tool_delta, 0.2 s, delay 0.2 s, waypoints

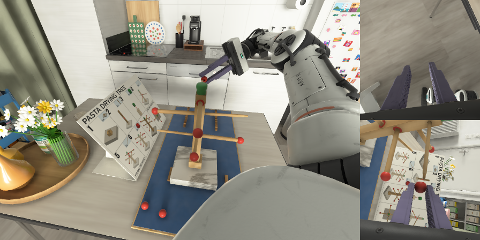R 94 227 584, -83 45 -33, -49 -87 6, 23. L -433 280 -101, -19 97 16, 47 -5 88, 36. Base. Head -50 36. Camera 554, 0 59 81, 100 0 0

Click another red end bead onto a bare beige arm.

R498499501500500500477 L499500500499499500500 B500500500
